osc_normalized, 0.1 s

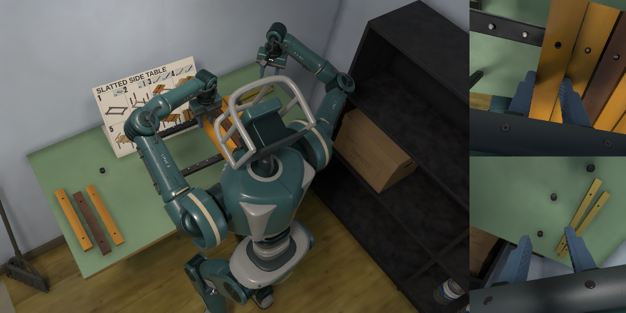R 422 -407 273, 1 0 -100, 82 58 0, 42. L 407 -84 233, -1 0 -100, -15 -99 1, 31. Base. Camera -384 540 1416, 41 -42 -81, -64 -77 7

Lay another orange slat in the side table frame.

[0.000, 0.000, 0.000, 0.000, 0.000, 0.000, 0.23, 0.000, -0.002, -0.006, 0.000, 0.000, 0.000, 0.99, 0.000, 0.000, 0.000]
